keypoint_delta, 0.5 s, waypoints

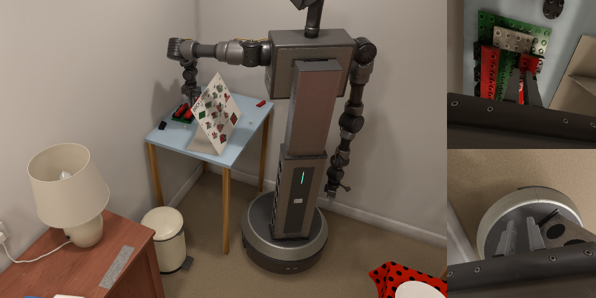R 628 1591 1443, 1 99 -16, -38 -15 -91, 20. L -192 1179 1868, 0 100 0, 93 0 -36, 8. Base. Camera 2042, 0 63 77, 100 0 0

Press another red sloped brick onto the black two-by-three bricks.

R500500500 L497502498491500504507500498 B500500500
